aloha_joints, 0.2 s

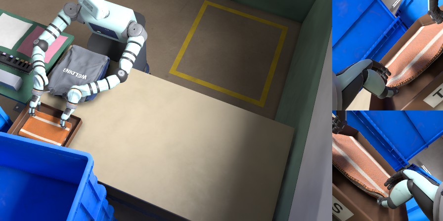R joints 87 37 -48 63 51 -68 66, 800 -143 844, 29 1 -96, 96 -1 29, 33, tips 12 16 104, 18 62 105, 3 62 105. L joints 94 27 -55 54 50 -68 71, 801 59 845, 29 0 -96, -96 1 -29, 33, tips 12 -17 104, 18 -62 105, 4 -61 105. Torso joints 112. Base. Camera 1426 851 2671, -45 -13 -88, -37 93 5
[1.647, 0.470, -0.961, 0.943, 0.872, -1.193, 1.243, 0.40, 0.012, -0.017, 0.104, 0.018, -0.062, 0.105, 0.004, -0.061, 0.105, 1.522, 0.646, -0.845, 1.098, 0.896, -1.190, 1.149, 0.41, 0.012, 0.016, 0.104, 0.018, 0.062, 0.105, 0.003, 0.062, 0.105, 0.112, 0.000, 0.000, 0.000]

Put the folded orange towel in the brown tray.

[1.647, 0.469, -0.961, 0.945, 0.872, -1.194, 1.245, 0.40, 0.012, -0.016, 0.105, 0.018, -0.062, 0.105, 0.004, -0.061, 0.105, 1.523, 0.647, -0.844, 1.104, 0.906, -1.206, 1.149, 0.40, 0.013, 0.017, 0.105, 0.018, 0.062, 0.105, 0.003, 0.063, 0.105, 0.112, 0.000, 0.000, 0.000]
